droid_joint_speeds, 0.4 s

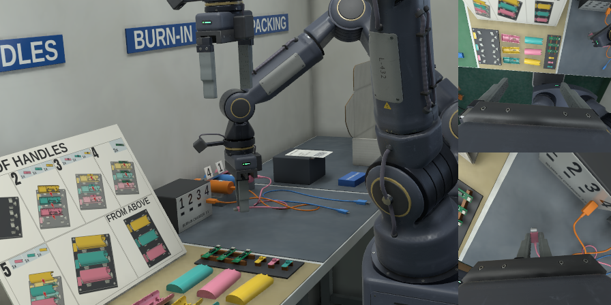R joints -17 48 7 87 -29 56 -2, 499 -41 56, 0 0 -100, 68 -74 0, 15. L joints -17 -1 0 87 -19 99 15, 353 241 360, 0 0 -100, 0 -100 0, 110. Torso joints 467. Base. Camera -200 1194 488, 50 -84 -21, -87 -49 -6

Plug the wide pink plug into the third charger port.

[-0.08, 0.21, -0.27, -0.47, 0.27, 0.13, 0.86, 1.00, 0.00, 0.00, 0.00, 0.00, 0.00, 0.00, 0.00, 0.00, 0.000, 0.000, 0.000, 0.000]
